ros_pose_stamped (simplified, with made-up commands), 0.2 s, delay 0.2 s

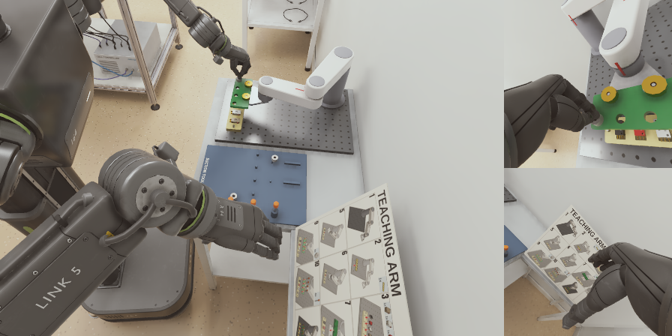R 441 -301 355, 0 0 -100, 100 0 0, 81, tips 13 -10 103, 18 89 104, 3 90 105, -11 90 102, -24 88 86. L 461 357 123, 1 0 -100, -93 -36 -1, 0, tips 10 -39 102, 19 -36 103, 4 -50 104, -8 -34 50, -18 -34 45. Base. Camera 439 -487 807, 5 57 -82, 100 -5 2
right_pose: {position: {x: 0.4412, y: -0.3014, z: 0.3553}, orientation: {x: 0.708, y: 0.706, z: 0.003, w: 0.001}}
right_gripper: {position: 0.0806}
right_thumb: {thumb_x: 0.0126, thumb_y: -0.0104, thumb_z: 0.1033}
right_index: {index_x: 0.0177, index_y: 0.0890, index_z: 0.1043}
right_middle: {middle_x: 0.0033, middle_y: 0.0896, middle_z: 0.1053}
right_ring: {ring_x: -0.0105, ring_y: 0.0899, ring_z: 0.1022}
right_little: {little_x: -0.0237, little_y: 0.0878, little_z: 0.0858}
left_pose: {position: {x: 0.4608, y: 0.3570, z: 0.1227}, orientation: {x: -0.825, y: 0.565, z: -0.005, w: 0.004}}
left_gripper: {position: 0.0000}
left_thumb: {thumb_x: 0.0099, thumb_y: -0.0394, thumb_z: 0.1020}
left_index: {index_x: 0.0185, index_y: -0.0362, index_z: 0.1034}
left_middle: {middle_x: 0.0045, middle_y: -0.0495, middle_z: 0.1044}
left_ring: {ring_x: -0.0084, ring_y: -0.0344, ring_z: 0.0499}
left_little: {little_x: -0.0181, little_y: -0.0344, little_z: 0.0450}
base: {forward: 0.0000, left: 0.0000, turn_left: 0.000}

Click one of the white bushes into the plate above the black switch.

right_pose: {position: {x: 0.4437, y: -0.3000, z: 0.3548}, orientation: {x: 0.708, y: 0.706, z: 0.002, w: 0.001}}
right_thumb: {thumb_x: 0.0125, thumb_y: -0.0103, thumb_z: 0.1033}
left_pose: {position: {x: 0.4614, y: 0.3575, z: 0.1219}, orientation: {x: -0.825, y: 0.565, z: 0.000, w: 0.000}}
left_thumb: {thumb_x: 0.0155, thumb_y: -0.0641, thumb_z: 0.0876}
left_index: {index_x: 0.0166, index_y: -0.0290, index_z: 0.0983}
left_middle: {middle_x: 0.0045, middle_y: -0.0371, middle_z: 0.0977}
left_ring: {ring_x: -0.0083, ring_y: -0.0355, ring_z: 0.0492}
left_little: {little_x: -0.0172, little_y: -0.0343, little_z: 0.0452}
base: {forward: 0.0001, left: 0.0000, turn_left: 0.000}
